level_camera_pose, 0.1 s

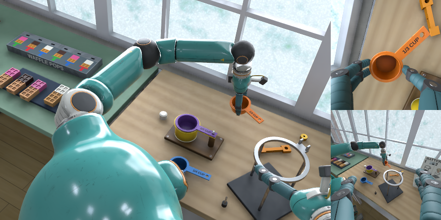R 287 579 422, 4 37 93, 99 -11 0, 126, tips 0 -75 146, 12 74 147, -12 74 147. L 308 898 938, 17 98 10, -23 14 -96, 67, tips 0 44 146, 12 -40 147, -12 -40 147. Base. Camera 988, 4 71 70, 100 -5 0
R572645355504537593599489500126t500500500i500500500m500500500 L577724484517598510477514404067t500500500i500500500m500500500 B500500500

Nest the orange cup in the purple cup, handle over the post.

L569717482529594517472525407052t500490499i500509499m500506500
